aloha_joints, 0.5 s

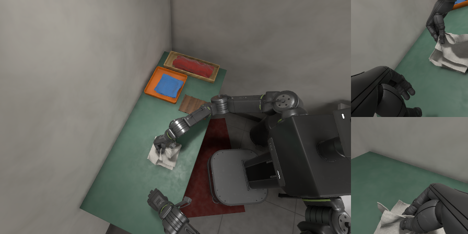R joints 42 25 -37 92 35 -75 69, 592 -101 885, 4 53 -84, 93 -34 -16, 0, tips 11 30 106, 16 42 105, 2 41 106, -11 38 102, -23 40 92. L joints 104 34 -117 83 104 -36 1, 592 106 947, 1 0 -100, -72 69 0, 22, tips 13 -22 104, 18 -56 105, 3 -57 105, -10 -57 103, -23 -58 92. Torso joints 675. Base. Camera 521 89 1783, -2 -39 -92, -100 6 -1
[1.815, 0.585, -2.047, 1.450, 1.821, -0.635, 0.018, 0.27, 0.013, -0.022, 0.104, 0.018, -0.056, 0.105, 0.003, -0.057, 0.105, -0.010, -0.057, 0.103, -0.023, -0.058, 0.092, 0.736, 0.432, -0.641, 1.607, 0.603, -1.312, 1.211, 0.00, 0.011, 0.030, 0.106, 0.016, 0.042, 0.105, 0.002, 0.041, 0.106, -0.011, 0.038, 0.102, -0.023, 0.040, 0.092, 0.675, 0.000, 0.000, 0.000]

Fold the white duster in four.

[1.815, 0.586, -2.046, 1.451, 1.822, -0.636, 0.018, 0.27, 0.013, -0.022, 0.105, 0.017, -0.057, 0.105, 0.003, -0.056, 0.105, -0.010, -0.057, 0.103, -0.024, -0.058, 0.093, 0.952, 0.376, -0.761, 1.105, 0.972, -1.273, 1.072, 0.00, 0.015, 0.058, 0.095, 0.016, 0.028, 0.100, 0.004, 0.032, 0.102, -0.011, 0.038, 0.102, -0.023, 0.040, 0.092, 0.675, 0.000, 0.000, 0.000]
